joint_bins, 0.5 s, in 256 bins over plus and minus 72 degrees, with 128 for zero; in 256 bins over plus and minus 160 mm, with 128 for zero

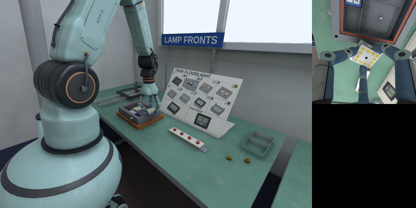R joints -22 22 128 -8 23 42, 338 140 96, 1 -1 -100, 97 -23 1, 45, tips 0 -24 146, 29 14 147, -32 16 147. Torso joints 291. Base. Camera -64 -452 450, 55 73 -41, 80 -60 -1

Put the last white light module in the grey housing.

114 138 114 127 133 115 54 128 128 128 128 128 128 128 128 128 128 128 128 128
